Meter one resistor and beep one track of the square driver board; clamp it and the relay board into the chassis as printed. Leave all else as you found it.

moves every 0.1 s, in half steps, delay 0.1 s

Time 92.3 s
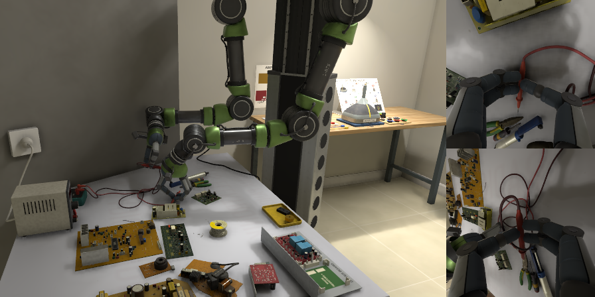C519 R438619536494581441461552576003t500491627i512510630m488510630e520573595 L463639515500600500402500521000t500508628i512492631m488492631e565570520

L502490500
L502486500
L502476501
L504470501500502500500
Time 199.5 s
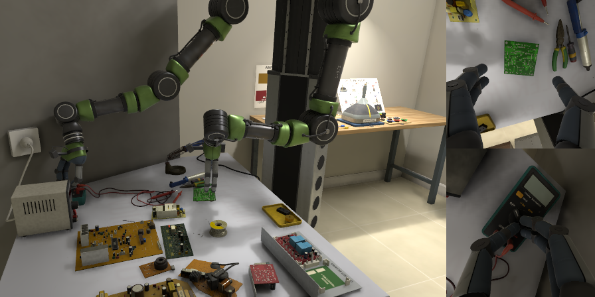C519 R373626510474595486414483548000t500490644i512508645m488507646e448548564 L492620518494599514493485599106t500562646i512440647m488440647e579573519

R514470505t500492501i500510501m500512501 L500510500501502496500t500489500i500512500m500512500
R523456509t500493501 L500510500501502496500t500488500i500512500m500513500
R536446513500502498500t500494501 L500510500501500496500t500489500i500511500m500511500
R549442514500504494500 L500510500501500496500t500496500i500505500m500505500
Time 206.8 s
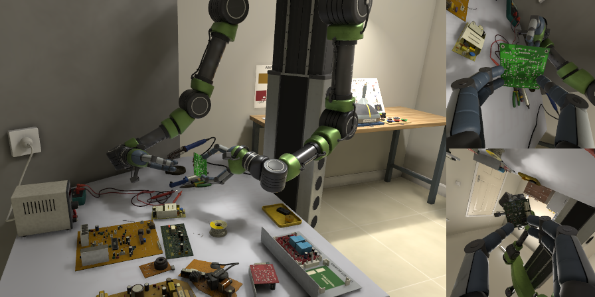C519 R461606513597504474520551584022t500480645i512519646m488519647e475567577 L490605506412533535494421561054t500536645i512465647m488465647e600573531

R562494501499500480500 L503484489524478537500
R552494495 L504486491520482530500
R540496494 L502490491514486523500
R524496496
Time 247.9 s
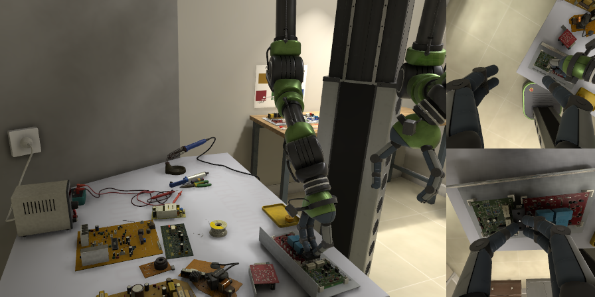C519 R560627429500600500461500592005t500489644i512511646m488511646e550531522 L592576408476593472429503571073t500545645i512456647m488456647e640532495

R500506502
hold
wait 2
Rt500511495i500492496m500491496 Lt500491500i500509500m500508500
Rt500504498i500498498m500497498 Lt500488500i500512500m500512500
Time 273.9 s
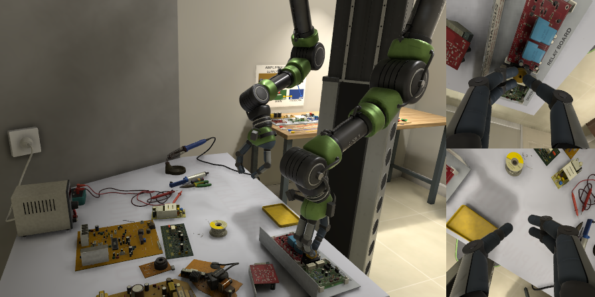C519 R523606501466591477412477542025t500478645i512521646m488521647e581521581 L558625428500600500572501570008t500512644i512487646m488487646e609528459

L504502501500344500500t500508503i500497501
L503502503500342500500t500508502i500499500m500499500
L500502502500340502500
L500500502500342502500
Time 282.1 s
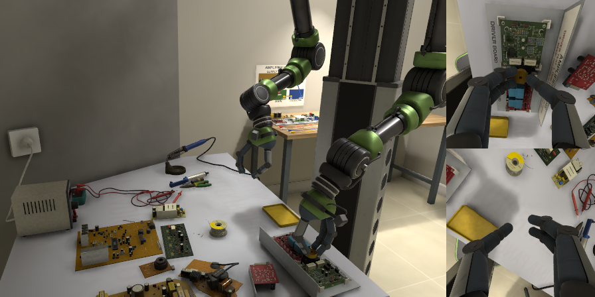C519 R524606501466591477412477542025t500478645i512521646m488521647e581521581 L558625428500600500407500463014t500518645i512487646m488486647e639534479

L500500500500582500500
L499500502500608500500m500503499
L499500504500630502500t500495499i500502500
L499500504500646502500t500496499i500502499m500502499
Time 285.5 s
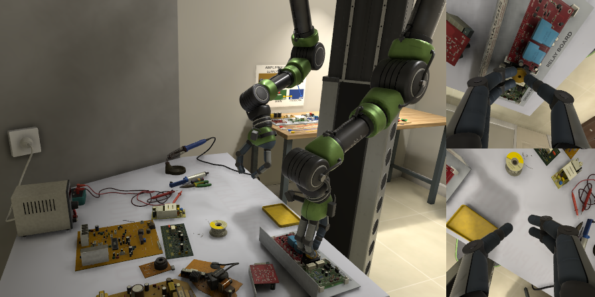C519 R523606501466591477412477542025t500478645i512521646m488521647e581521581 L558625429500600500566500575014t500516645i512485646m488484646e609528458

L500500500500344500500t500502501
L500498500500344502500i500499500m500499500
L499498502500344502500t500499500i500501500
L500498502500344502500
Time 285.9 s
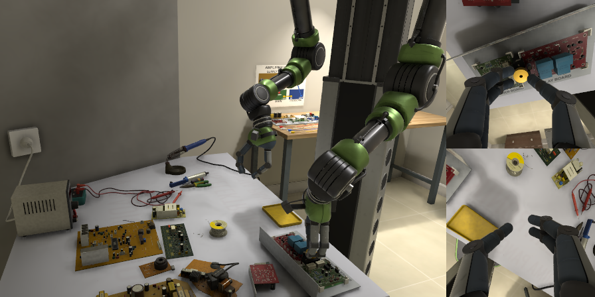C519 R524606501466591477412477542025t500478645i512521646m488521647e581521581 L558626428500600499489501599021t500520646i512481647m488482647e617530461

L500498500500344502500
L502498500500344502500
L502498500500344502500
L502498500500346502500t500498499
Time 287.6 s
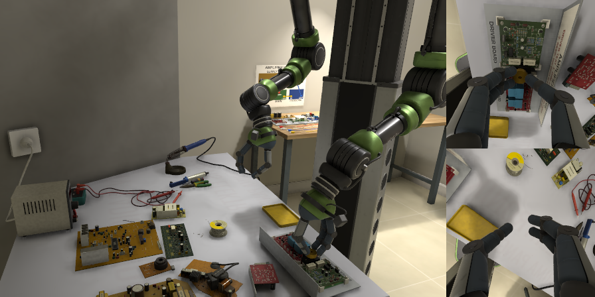C519 R524606501466591477412477542025t500478645i512521646m488521647e581521581 L558626428500600500407500464014t500516645i512486647m488484646e639534479

L500500502500584500500t500495498i500504498m500503499
L499500502500610502500t500493498m500501499
L499500502500632502500m500501499
L499500502500646502500t500495499i500502499m500502499
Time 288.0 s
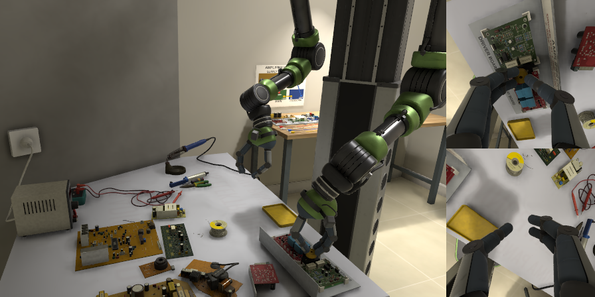C519 R524606501466591477412477542025t500478645i512521646m488521647e581521581 L558625428501600500400501507008t500514644i512489645m488487646e636534477

L501502504502654501500t500496499m500502499
L501502504502656500500t500495499i500503499m500503499
L503502503502658500500t500495498i500504498
L503502503502658500500t500494498i500505498m500505498
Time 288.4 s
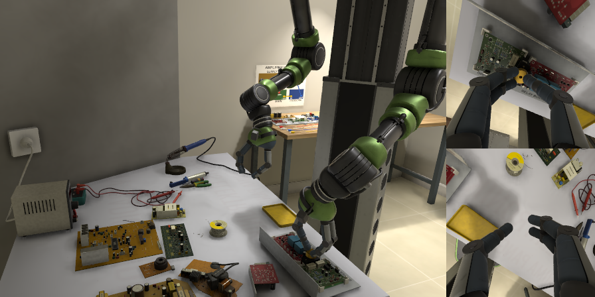C519 R524606501466591477412477542025t500478645i512521646m488521647e581521581 L558625428500600499436501577008t500512644i512489646m488487646e628533469

L505502503501658498500t500493497i500506498
L505502503501656498500t500492497m500506498
L507500502501656498500i500507498m500507498
L506500500501656498500t500491496i500508497m500507497
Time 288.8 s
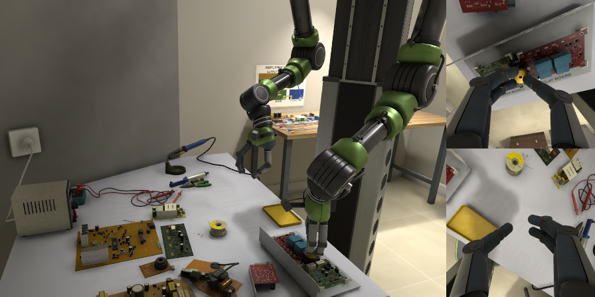C519 R524606501466591477412477542025t500478645i512521646m488521647e581521581 L558625428499600499515501599007t500512644i512489646m488487646e616530461

L506500500499652496500
L506500500499616496500t500489495i500509496m500509496
L506500500499570496500
Lt500487495i500510496m500510496
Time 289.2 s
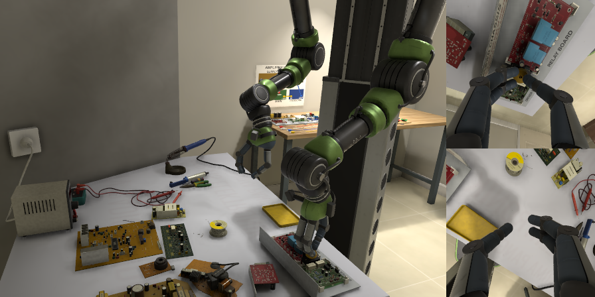C519 R523606501466591477412477542025t500478645i512521646m488521647e581521581 L558625428499600500578501563007t500512644i512489646m488487646e609528459

hold
hold
hold
L502498501500500500500
hold
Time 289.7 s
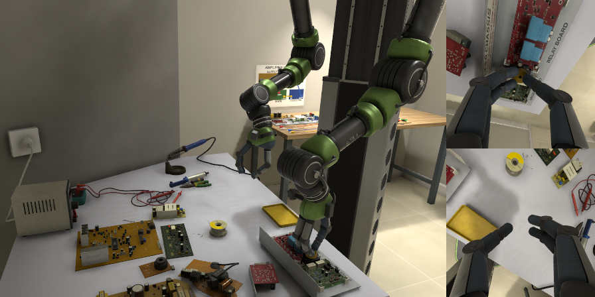C519 R523606501466591477412477542025t500478645i512521646m488521647e581521581 L558625429500600500583500556007t500512644i512488646m488487646e608528459

hold
hold
L502498501500500500500
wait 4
L504500501t500489495i500510496m500510496
L506502499498492499500t500496498i500504498m500504498
L506502499498452499500t500504500i500497500m500498500
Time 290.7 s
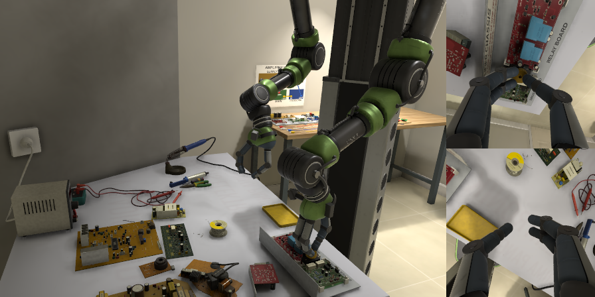C519 R524606501466591477412477542025t500478645i512521646m488521647e581521581 L558625428499600501583500556007t500512644i512488646m488487646e608528459

L506502499498408499500t500507502i500494501m500496501
L504502499500370500500t500508502i500494501m500495501
L502502501500352500500t500509503m500497501
L500502502500344502500t500507502i500498500
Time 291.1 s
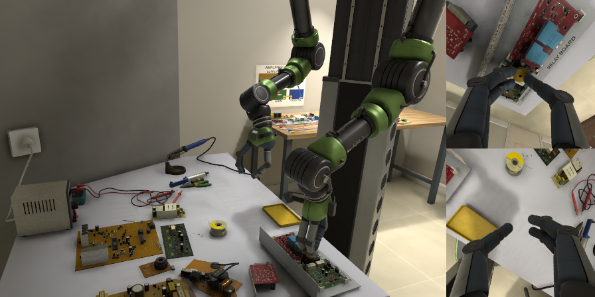C519 R523606501466591477412477542025t500478645i512521646m488521647e581521581 L559625428500600499558501581014t500515645i512484646m488484646e610528458

L500498502500344502500t500504501
L500496502500344502500t500501500
L500496502502344501500t500499499
L500498502500344502500t500497499
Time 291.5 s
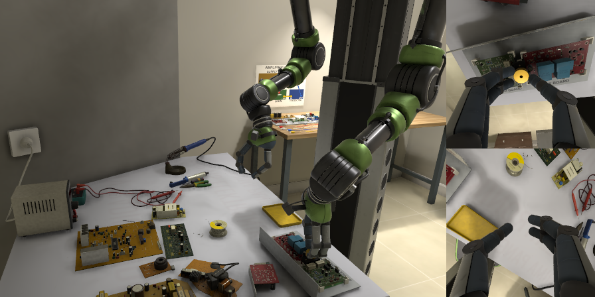C519 R524606501466591477412477542025t500478645i512521646m488521647e581521581 L558626428501600499479501598023t500522646i512482647m488482647e620531463

L500498500500344502500
L500498500500344502500
L500498500499346502500t500498500
L502498500499360502500
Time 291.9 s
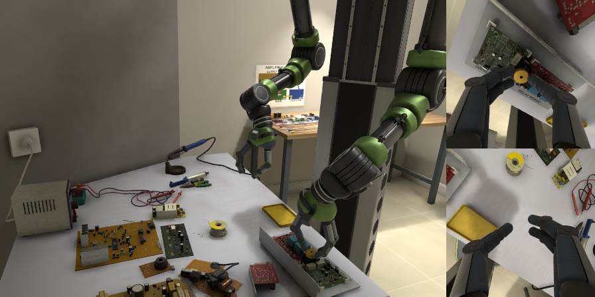C519 R524606501466591477412477542025t500478645i512521646m488521647e581521581 L558626428502600500413502550021t500520646i512482646m488482647e630533472

L502500500497378503500t500498500
L500500500497394505500
L498500500497424505500t500497499
L498500500499454504500
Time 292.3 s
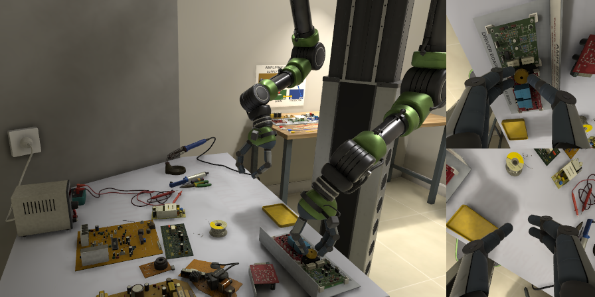C519 R524606501466591477412477542025t500478645i512521646m488521647e581521581 L559626428502600500402502482020t500520646i512482646m488482647e637534478

hold
hold
hold
hold
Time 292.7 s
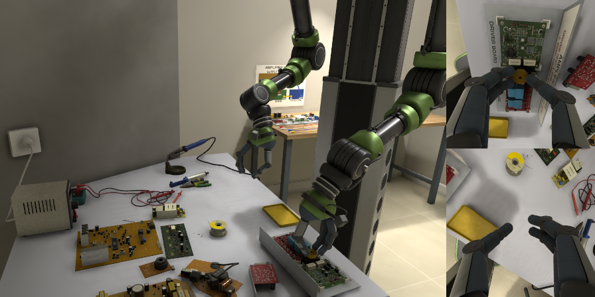C519 R524606501466591477412477542025t500478645i512521646m488521647e581521581 L558626428500600500407500463019t500518645i512482646m488482647e639534479

Li500502500m500503500
L500498500500504498500t500501500i500505500m500506500
L502498501500528498500
L500498502500558498500i500505500m500501499
L500500502500582500500t500495499i500502499m500503498
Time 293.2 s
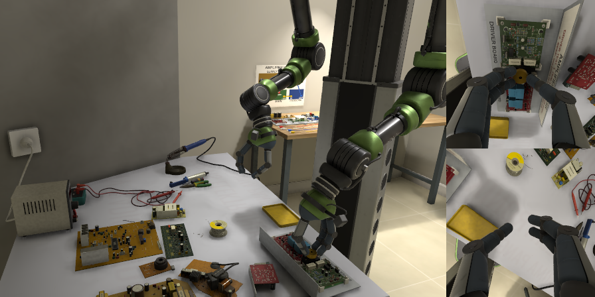C519 R524606501466591477412477542025t500478645i512521646m488521647e581521581 L558626428501600500406500465016t500519645i512485647m488485647e639534479

L499500502500606500500t500493498m500503499
L499500502502628501500i500501499m500504499
L499500502502644501500t500495498i500502499m500504499
L500500502502654501500t500496499m500504499
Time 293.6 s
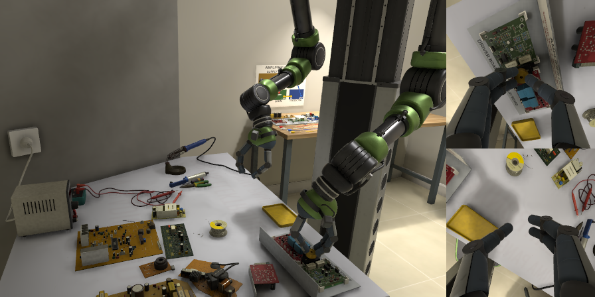C519 R524606501466591477412477542025t500478645i512521646m488521647e581521581 L558625428501600499401502514010t500515644i512488646m488488646e635534476

L500500502502656501500t500496499i500503499
L501500504502658500500t500495499m500505498
L503500503502658500500t500494498i500504499m500506498
L503500503501658498500
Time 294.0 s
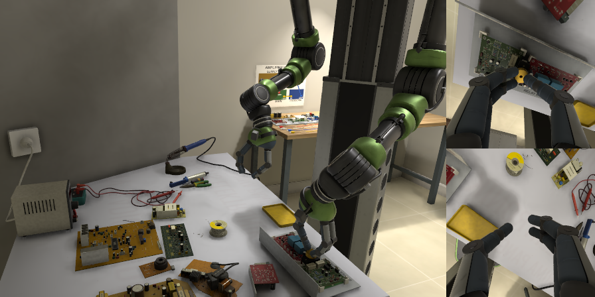C519 R524606501466591477412477542025t500478645i512521646m488521647e581521581 L558625428500600499443501582008t500513644i512488645m488488646e625533467

L503502503501656498500t500493497i500505498m500507497
L505500503501656498500t500492497i500506498m500508497
L505500503501656498500m500509496
L505500503501654498500t500491496i500507497
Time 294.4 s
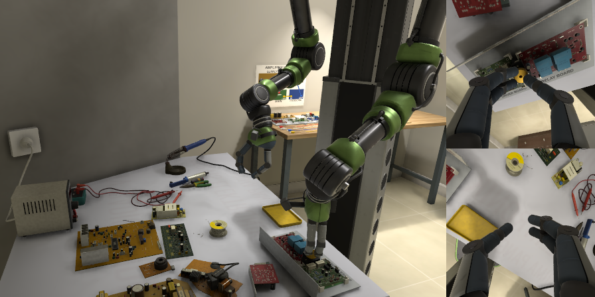C519 R523606501466591477412477542025t500478645i512521646m488521647e581521581 L558625428499600499523501597008t500513644i512488646m488488646e614530460

L505500503501618498500t500490496i500508497m500510496
L507500502501574498500t500489495i500509496
Lm500512495
Lt500488495i500510496
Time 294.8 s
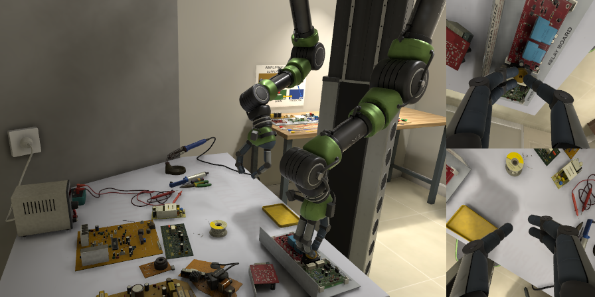C519 R523606501466591477412477542025t500478645i512521646m488521647e581521581 L558625428500600500580501561008t500513644i512488646m488487646e608528459

hold
L504500501
hold
hold
L502498501500500500500
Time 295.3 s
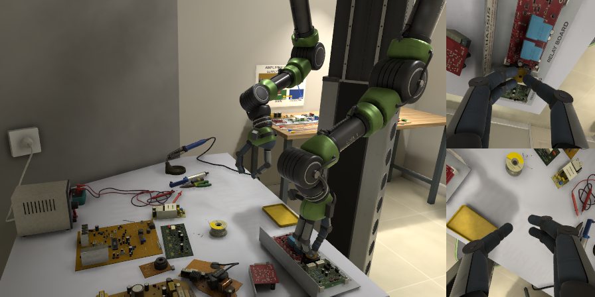C519 R523606501466591477412477542025t500478645i512521646m488521647e581521581 L558625428500600500583500556008t500512644i512487646m488487646e608528459

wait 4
L504500501t500490495i500509496m500511495
L506502500500490498500t500497499i500503499m500504498
L506502500498452499500t500504501i500497500m500497500
L504502501498406499500t500506502i500495501m500496500
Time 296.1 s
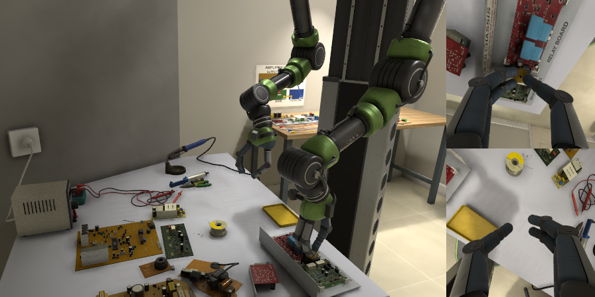C519 R523606501466591477412477542025t500478645i512521646m488521647e581521581 L558625428500600500582500557008t500512644i512487646m488487646e608528459

L504502501498370500500t500507502i500495501m500495500
L502500500500350500500t500506502i500496501
L500500500500344502500t500502501i500497501
L500498500500342502500m500500501
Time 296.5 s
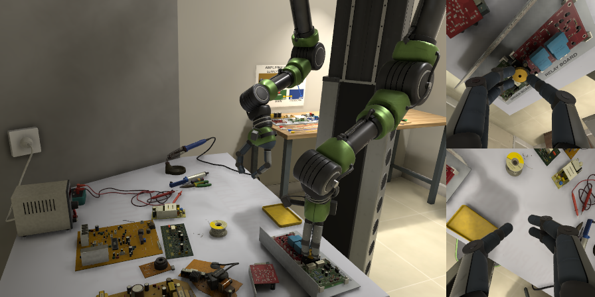C519 R524606501466591477412477542025t500478645i512521646m488521647e581521581 L559626428501600499531501595020t500519646i512482647m488482646e612529459

L498498500500344502500i500500499m500501500
L500498500500344502500t500499499i500501499m500501500
L500498500500344502500t500498499i500501500
L502498500500344502500
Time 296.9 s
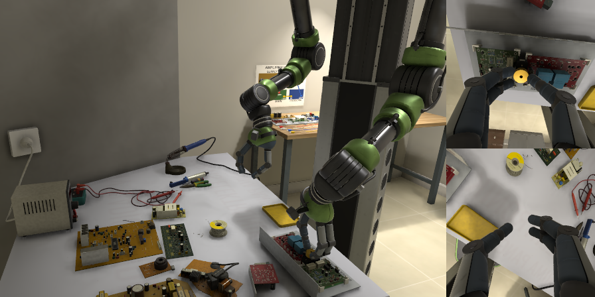C519 R524606501466591477412477542025t500478645i512521646m488521647e581521581 L558626428501600499450501587021t500520646i512482646m488482647e622532465

L500498500499344502500t500498499
L500498500499346502500
L500500500499360502500t500498499
L502500500499376502500
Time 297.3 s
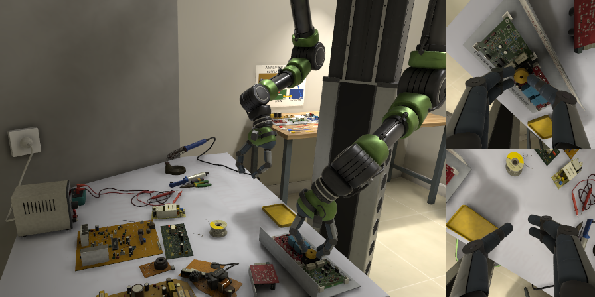C519 R524606501466591477412477542025t500478645i512521646m488521647e581521581 L558626428502600500402502522020t500519645i512482647m488482647e633534474

L500500500497392503500t500498500
L498498500497424503500
L498500500
L498500500499482502500
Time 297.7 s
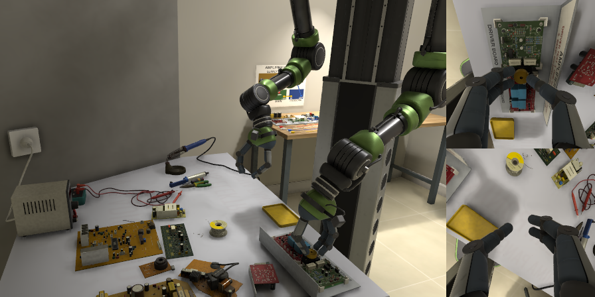C519 R524606501466591477412477542025t500478645i512521646m488521647e581521581 L559626428501600500405501468019t500518645i512482647m488482647e638534479

L500500500
hold
hold
Lt500501500i500504500m500503500
L500500500500504500500i500506500m500505500
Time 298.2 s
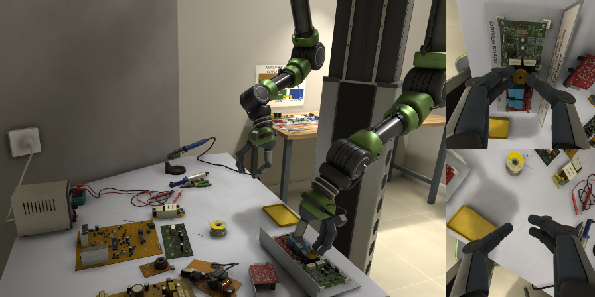C519 R524606501466591477412477542025t500478645i512521646m488521647e581521581 L558626428500600500407500463018t500517645i512482647m488482647e639534479

L502500500502528500500
L502500500502558500500t500498499i500502499m500501499
L500500502500584500500t500494498i500502498m500502498
L499500502500610502500t500493498i500503498m500502499
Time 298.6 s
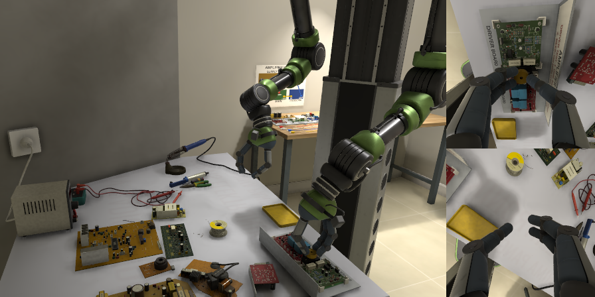C519 R524606501466591477412477542025t500478645i512521646m488521647e581521581 L559626428501600500402501479014t500518645i512488646m488486646e638534479

L499500504500632502500m500503499
L499500504502646501500
L501502504502654501500t500497499i500502499m500503499
L501502504502656500500t500496499i500503499
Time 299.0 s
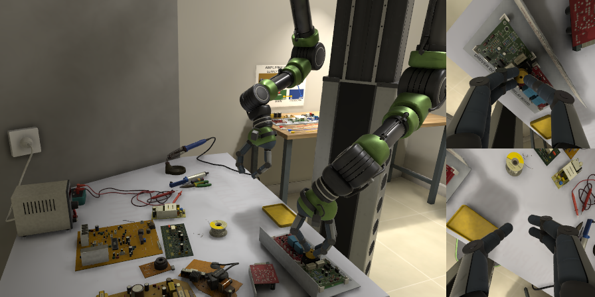C519 R524606501466591477412477542025t500478645i512521646m488521647e581521581 L558626428501600499411501545008t500513643i512489645m488488645e633534474

L503502503502658500500t500495499m500504499
L503500505502658500500i500504499m500505499
L505502505501658498500t500494498i500505498m500505498
L505502503501656498500t500493497i500506498m500506498
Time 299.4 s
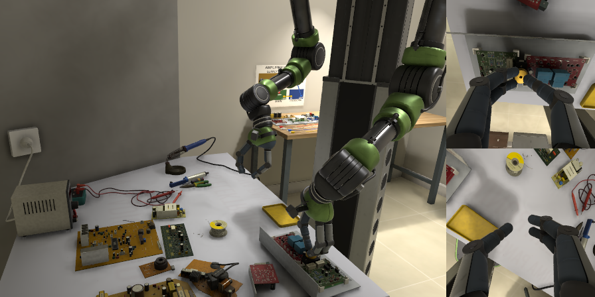C519 R524606501466591477412477542025t500478645i512521646m488521647e581521581 L558625428499600499474501596008t500513644i512489645m488487646e622532465

L507502502501656498500t500492497
L507502502501656496500i500507497m500508497
L507500502501652496500t500491496i500508497
L509500502501616496500
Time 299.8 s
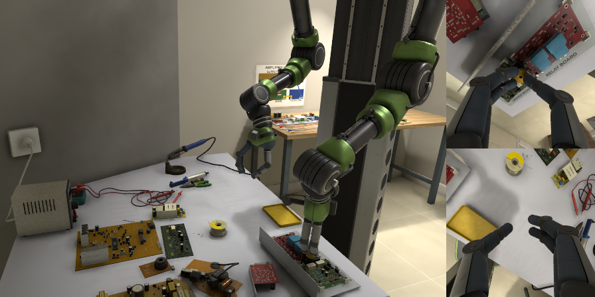C519 R523606501466591477412477542025t500478645i512521646m488521647e581521581 L558626428499600500553501584008t500513644i512489645m488487646e612529459

Lt500489495i500509496m500510496
hold
Lt500488495i500510496m500511496
hold
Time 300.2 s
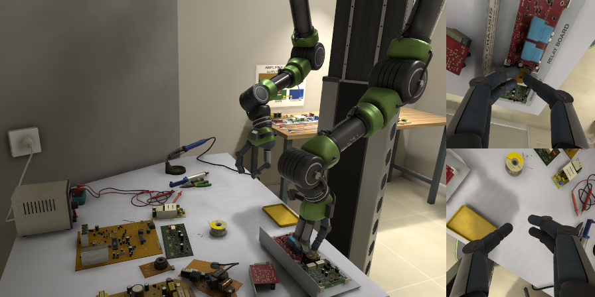C519 R523606501466591477412477542025t500478645i512521646m488521647e581521581 L558625428499600501582500557008t500512644i512488646m488487646e608528459

hold
L502498501500500500500
hold
hold
hold
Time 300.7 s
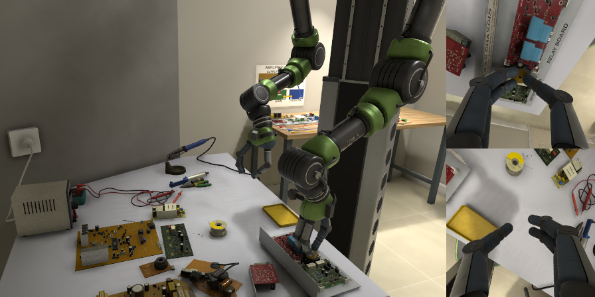C519 R524606501466591477412477542025t500478645i512521646m488521647e581521581 L558625428499600501582500557007t500512644i512488646m488487646e608528459

L502498501500500500500
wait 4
L504500501498500499500t500490495i500509496m500510496
L506502499495492497500t500497498i500503498m500504498
L506502499495452497500t500504501i500497500m500498500
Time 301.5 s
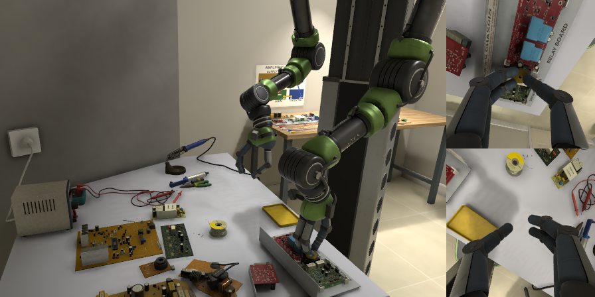C519 R524606501466591477412477542025t500478645i512521646m488521647e581521581 L558625428499600501583500556007t500512644i512488646m488487646e608528459

L504502499497406497500t500507502i500494501m500496501
L504502499498370499500m500495501
L502502500500352500500t500506502
L502500500500346500500t500504501m500498500
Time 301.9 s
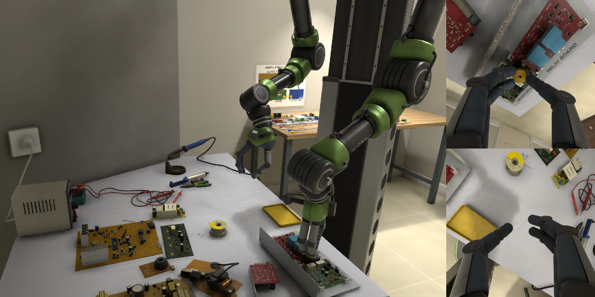C519 R523606501466591477412477542025t500478645i512521646m488521647e581521581 L558626428500600499549501587018t500518645i512483646m488483647e610528458

L502498500500344502500
L500498502500344502500
L500498502500344502500m500501500
L500498502500344502500t500499500
